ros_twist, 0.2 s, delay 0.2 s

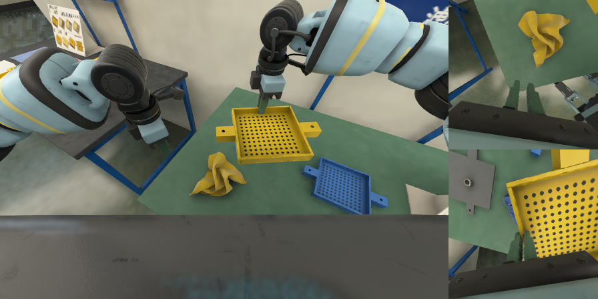R 528 -116 264, 0 0 -100, -100 -6 0, 6. L 397 166 234, 1 -1 -100, -85 -53 0, 16. Base. Head 0 54. Camera 150 1 572, 58 0 -81, 0 -100 0

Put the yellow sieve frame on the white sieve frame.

right_twist: {linear: {x: -0.002, y: 0.000, z: -0.001}, angular: {x: 0.00, y: 0.01, z: -0.02}}
right_gripper: {position: 0.000}
left_twist: {linear: {x: 0.000, y: 0.000, z: 0.000}, angular: {x: 0.00, y: 0.00, z: 0.00}}
left_gripper: {position: 0.016}
cmd_vel: {linear: {x: -0.219, y: -0.063}, angular: {z: -0.37}}
head: {pan: 0.00, tilt: 0.00}
